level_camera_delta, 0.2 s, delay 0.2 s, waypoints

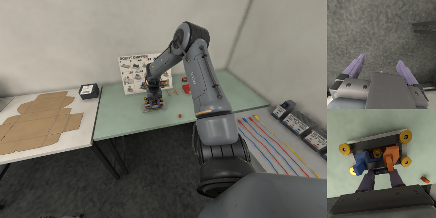R -60 581 647, 0 100 0, 97 0 24, 41. L -321 671 1, 0 100 0, 10 0 99, 94. Base. Head -84 44. Camera 1445, 0 69 72, 100 0 0

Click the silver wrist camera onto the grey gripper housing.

R500507500500501500490 L500499500 B500500500 E502500
